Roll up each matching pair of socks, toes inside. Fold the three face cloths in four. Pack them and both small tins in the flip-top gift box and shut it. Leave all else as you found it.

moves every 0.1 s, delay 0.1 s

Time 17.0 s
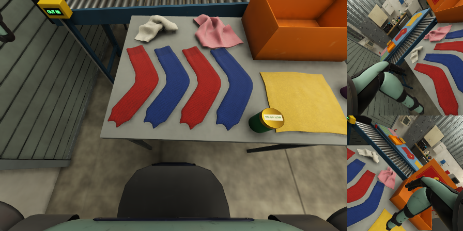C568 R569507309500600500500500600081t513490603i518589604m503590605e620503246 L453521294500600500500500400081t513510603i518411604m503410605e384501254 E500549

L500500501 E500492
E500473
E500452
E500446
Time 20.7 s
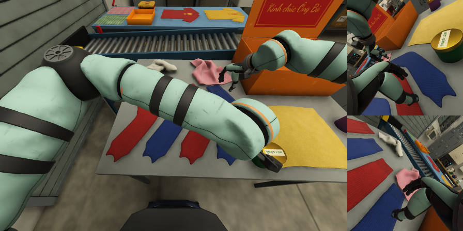C555 R554585347500600499462501592050t513508605i518571606m503571605e612530270 L541585289500600499449499414050t513492605i518429606m503429605e456533293 E500536

R497518503501498500500 L518516493
R498512502 L513511494
R499506500500499500500 L506505496
L501501498
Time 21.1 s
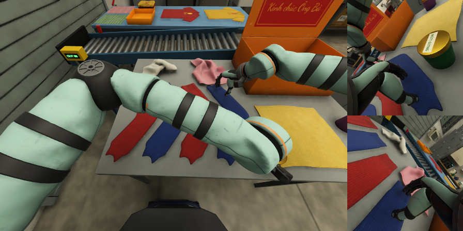C555 R554592348500600499459501591050t513508605i518571606m503571605e611533272 L548592286500600499449499414050t513492605i518429606m503429605e466538291 E500536

hold
hold
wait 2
R498497499 L499497499
R498496498
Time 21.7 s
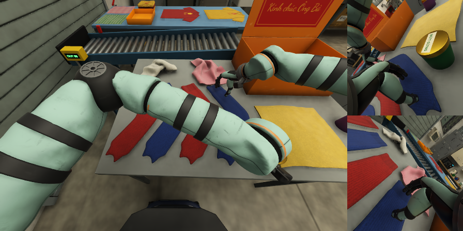C555 R554593348500600499459501591050t513508605i518571606m503571605e611534272 L548592286500600499449499414050t513492605i518429606m503429605e466538291 E500536

L498497499
hold
hold
R499499499
